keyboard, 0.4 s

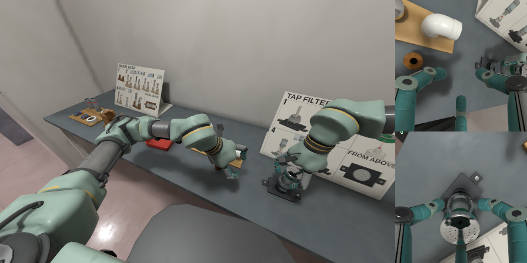R 320 413 248, 0 100 0, 27 0 96, 58, tips 0 -37 146, 32 18 147, -32 19 146. L 135 395 290, 58 79 19, 75 -61 25, 52, tips 0 34 147, 29 -17 146, -30 -17 147. Base. Head 15 40. Camera 503, 0 64 76, 100 0 0

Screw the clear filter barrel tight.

R> x16 thumb 0 9 1 index -8 -5 0 middle 7 -4 1 L> x1
